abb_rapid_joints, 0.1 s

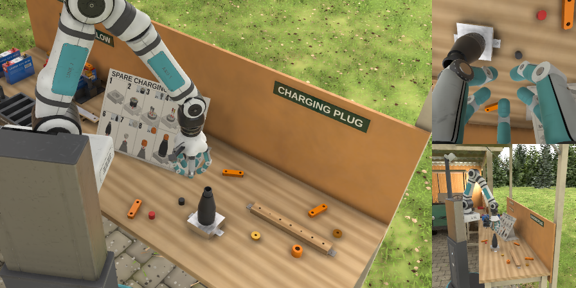R joints 66 14 136 -1 30 -78, 209 -332 202, 0 -1 -100, 97 23 -1, 39, tips 0 -27 146, 25 -8 147, 16 22 146, -16 23 146, -26 -8 147. Torso joints 831. Base. Camera -841 -476 1207, 76 5 -65, 11 -99 5
MoveAbsJ [65.5,13.8,135.5,-0.8,30.3,-77.9], vmax, fine, tool0;
g_MoveTo 38.6;
Set_thumb [0.0,-27.1,146.2];
Set_index [25.2,-8.1,146.6];
Set_middle [15.9,21.7,146.4];
Set_ring [-16.5,22.6,146.4];
Set_little [-26.3,-8.4,146.6];
Set_torso [831.3];
Set_base [0.0,0.0,0.0];

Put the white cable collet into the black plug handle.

MoveAbsJ [57.7,12.6,139.5,0.0,27.8,-72.4], vmax, fine, tool0;
g_MoveTo 37.6;
Set_thumb [0.0,-27.4,146.4];
Set_index [26.0,-8.4,147.0];
Set_middle [15.9,21.4,146.9];
Set_ring [-15.7,21.9,146.6];
Set_little [-25.9,-8.4,146.8];
